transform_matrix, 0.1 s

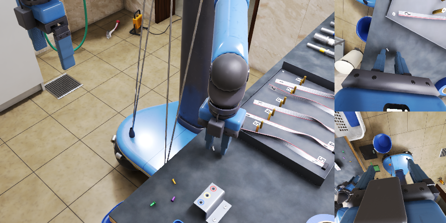R 528 65 246, 0 0 -100, 0 -100 0, 94. L 339 391 30, 0 0 -100, -24 97 0, 28. Camera 806 641 645, -54 -48 -70, -67 75 0
right matrix: 1.000 -0.001 -0.001 0.528 -0.001 -1.000 0.000 0.065 -0.001 0.000 -1.000 0.246; gripper: 0.094
left matrix: -0.971 -0.237 -0.002 0.339 -0.237 0.971 0.005 0.391 0.001 0.005 -1.000 0.030; gripper: 0.028

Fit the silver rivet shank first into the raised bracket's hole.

right matrix: 1.000 -0.001 0.000 0.528 -0.001 -1.000 0.000 0.065 0.000 0.000 -1.000 0.246
left matrix: -0.868 -0.496 0.003 0.333 -0.496 0.868 -0.002 0.380 -0.001 -0.003 -1.000 0.028
